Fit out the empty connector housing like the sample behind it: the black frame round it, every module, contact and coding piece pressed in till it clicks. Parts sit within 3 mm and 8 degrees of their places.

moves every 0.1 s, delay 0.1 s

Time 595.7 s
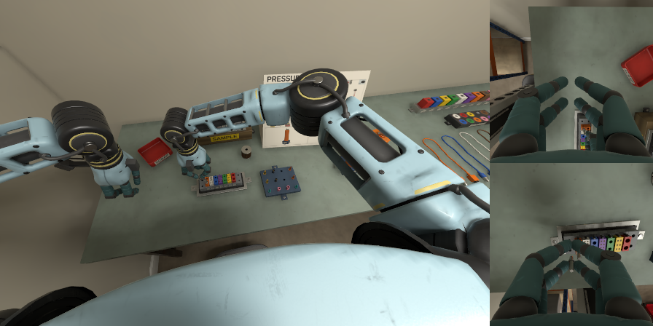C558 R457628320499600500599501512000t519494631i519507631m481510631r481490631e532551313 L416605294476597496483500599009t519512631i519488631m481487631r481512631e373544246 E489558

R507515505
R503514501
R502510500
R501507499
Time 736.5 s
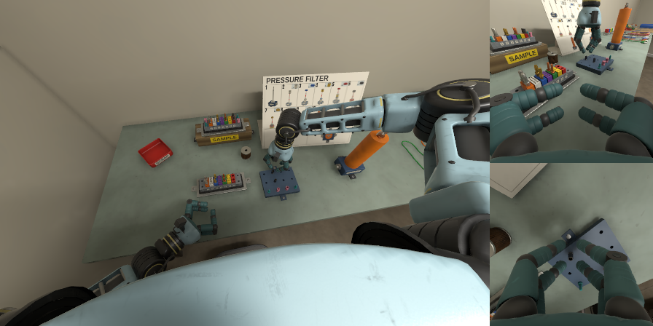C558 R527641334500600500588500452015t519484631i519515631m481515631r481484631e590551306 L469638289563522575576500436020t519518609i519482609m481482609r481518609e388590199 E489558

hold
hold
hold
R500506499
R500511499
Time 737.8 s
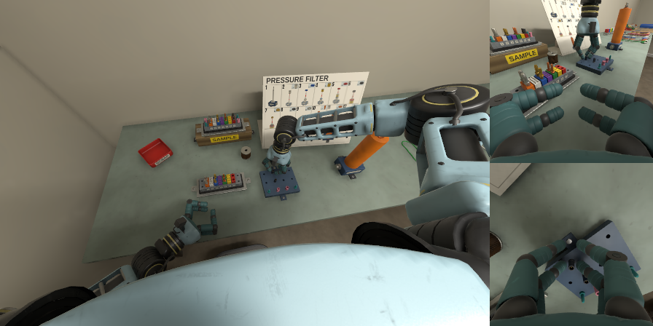C558 R526648334500600500588500452011t519487631i519513631m481513631r481486631e587555307 L469638289563522575576500436020t519518609i519482609m481482609r481518609e388590199 E489558

Rt500505500i500495500m500495500r500505500
Rt500505500i500495500m500501500r500500499
Rt500505500i500495500m500501500r500499500
Rt500501499i500497498m500495498r500505498
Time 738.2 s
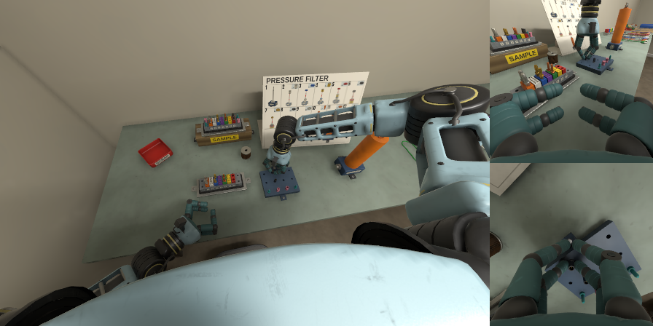C558 R526648334500600500588500452000t519492631i519508631m481512632r481488632e587555307 L469638289563522575576500436020t519518609i519482609m481482609r481518609e388590199 E489558

Rt500504497i500493496m500489496r500511496
Rt500503498m500490497r500510497
R500497499t500501499i500497498m500494498r500506498
R500493499
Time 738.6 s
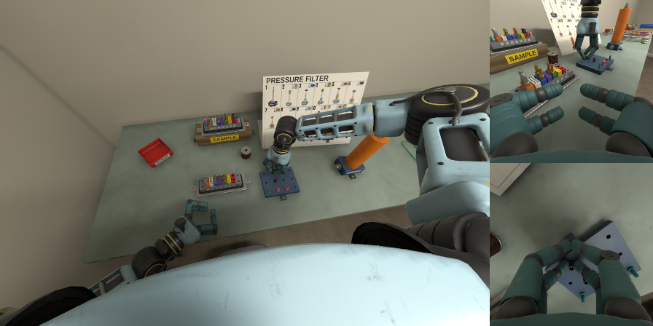C558 R526648334500600500588500452000t519493630i519506630m481511631r481489631e588554307 L469638289563522575576500436020t519518609i519482609m481482609r481518609e388590199 E489558

R500488499
R500483499i500497499
R497474498
R490467495
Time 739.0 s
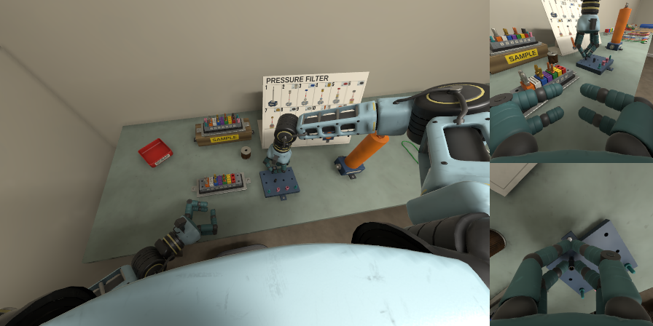C558 R526644334500600500588500452000t519493630i519506630m481511631r481489631e589552307 L469638289563522575576500436020t519518609i519482609m481482609r481518609e388590199 E489558

R470467486e486485508
R449474477e468488517
R433484471
R426492468
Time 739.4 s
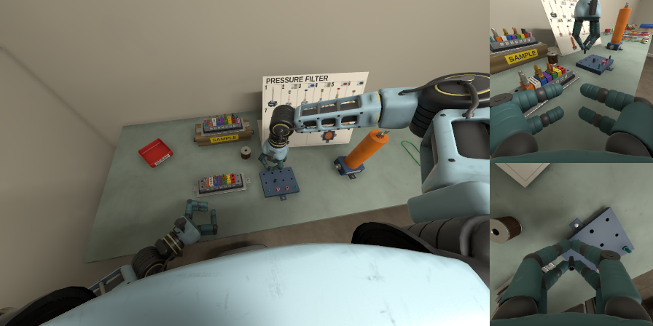C558 R516635330500600501588500452000t519493630i519506630m481511631r481489631e581549311 L469638290563522575576500436020t519518609i519482609m481482609r481518609e388590199 E489558

R430497469
R438499471
R453499477
R466499483
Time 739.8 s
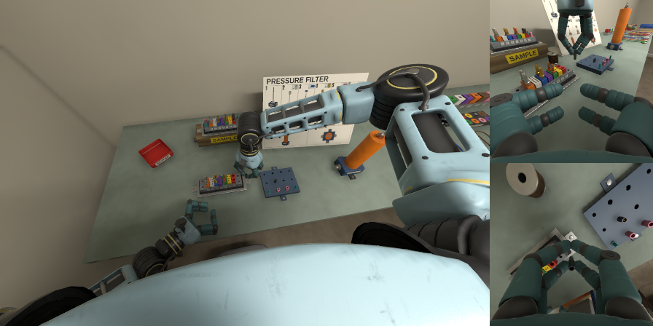C558 R497634321501600500588500452000t519493630i519506630m481511631r481489631e568551315 L469638289563522575577500436020t519518609i519482609m481482609r481518609e388590199 E489558

R480499490
hold
hold
hold
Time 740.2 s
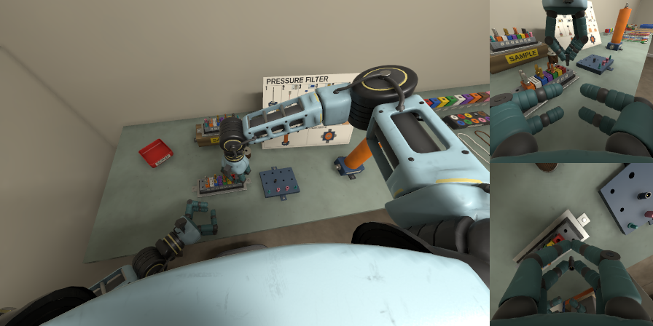C558 R488634317500600500588500452000t519493630i519506630m481511631r481489631e560552316 L469638289563522575577500436020t519518609i519482609m481482609r481518609e388590199 E489558

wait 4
R502500499
hold
hold
hold
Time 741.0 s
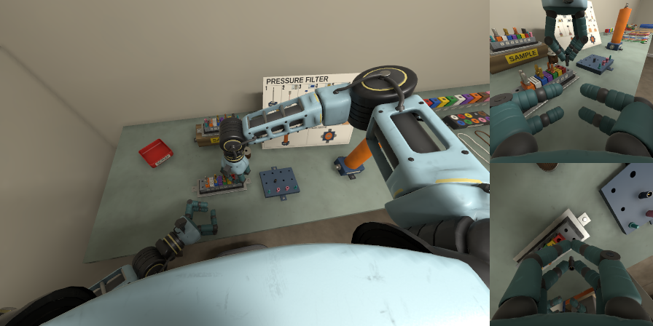C558 R488634317500600500588500452000t519493630i519506630m481511631r481489631e560552316 L469638289563522575576500436020t519518609i519482609m481482609r481518609e388590199 E489558

hold
R499500507
R498500514
R498503515
R499506511
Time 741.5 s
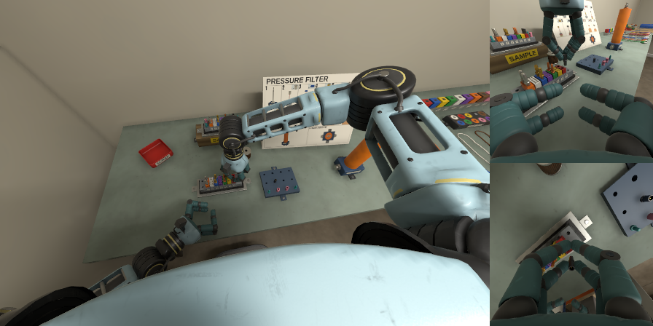C558 R487634321500600500588500452000t519493630i519506630m481511631r481489631e559552316 L469638289563522575576500436020t519518609i519482609m481482609r481518609e388590199 E489558

R500507506
R500506502
R501504500501500501500
hold
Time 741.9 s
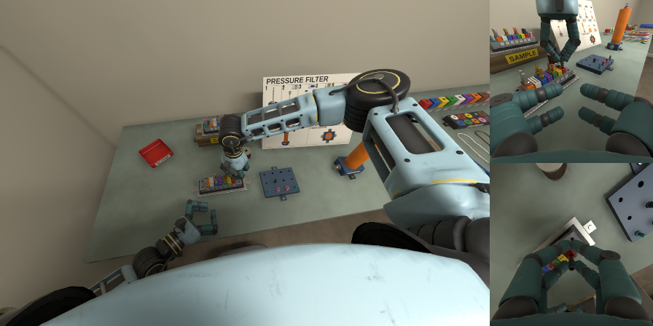C558 R487637322500600500588500453000t519493630i519506630m481511631r481489631e558554316 L469638289563522575576500436020t519518609i519482609m481482609r481518609e388590199 E489558

hold
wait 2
R500500500
R500501500
hold
